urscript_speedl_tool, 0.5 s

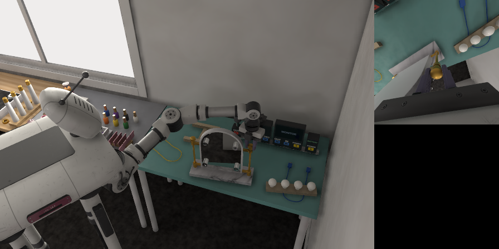R 218 1182 1172, 0 100 0, 83 0 -55, 27. Base. Camera 1415, -5 66 75, 100 8 0

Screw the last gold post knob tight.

speedl(in_tool([0.001, 0.000, 0.001, 0.00, 0.00, 2.23]), a=5)
rq_move(211)
set_base([0.000, 0.000, 0.000])
